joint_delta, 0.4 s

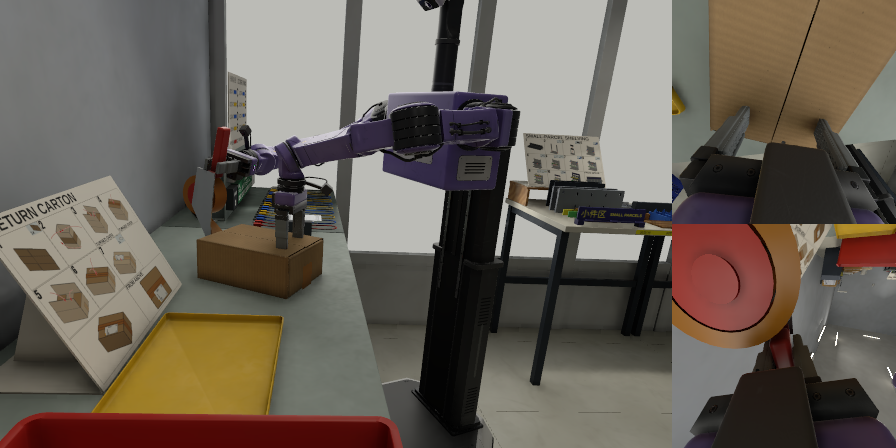R joints 50 48 119 98 35 0 17, 657 -97 279, 73 68 0, -66 72 -21, 26. L joints 90 24 76 91 -64 -90 54, 495 47 117, 0 0 -100, -64 -76 0, 94. Torso joints 821. Base. Camera 825 1063 438, -39 -88 -25, -92 39 5

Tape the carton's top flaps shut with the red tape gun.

R541513492531513540515490 L493495497493493506501501 B500500500
